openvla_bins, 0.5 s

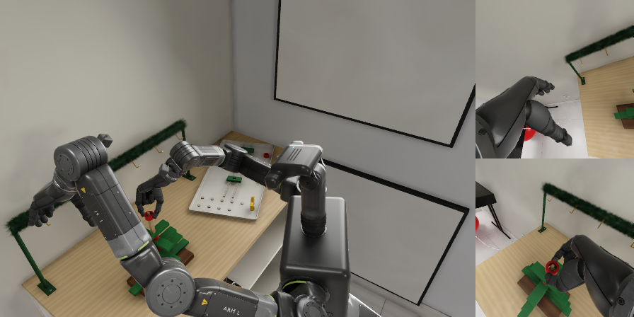R -280 173 1053, -8 98 18, -97 -12 22, 14, tips 16 26 124, 15 65 125, 7 44 63, -10 43 56, -22 42 51. L -387 138 771, 2 82 58, 98 11 -19, 96, tips 15 12 123, 21 -106 124, 4 -106 125, -13 -107 122, -28 -104 102. Base. Camera 1031, -2 -81 -58

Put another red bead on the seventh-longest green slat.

129 158 149 128 128 128 1 128 128 128 128 128 128 128 128 128 128 128 128 128 128 128 128 128 128 128 128 128 255 128 128 128 128 128 128 128 128 128 128 128 128 128 128 128 128 128 128
